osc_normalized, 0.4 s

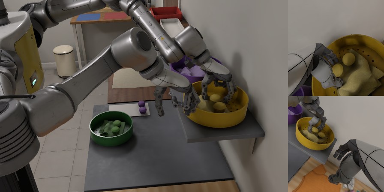R 595 -324 458, 0 0 -100, 100 -1 0, 57, tips 13 14 134, 26 87 136, 7 88 135, -11 43 71. L 780 -154 376, 0 0 -100, -97 26 0, 53, tips 13 -16 134, 26 -85 136, 7 -85 135, -11 -43 71. Base. Camera 464 -963 919, 6 84 -54, 100 -9 -3

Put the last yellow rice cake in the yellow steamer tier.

[0.000, 0.000, 0.000, 0.000, 0.000, 0.000, -0.10, 0.000, 0.000, 0.000, 0.000, 0.000, 0.000, 0.000, 0.000, 0.000, 0.000, 0.000, 0.000, 0.003, 0.002, 0.110, 0.000, 0.000, 0.000, 0.02, 0.000, -0.006, 0.000, 0.000, 0.000, 0.000, 0.000, 0.000, 0.000, 0.000, 0.000, 0.000, 0.000, 0.000, 0.000]
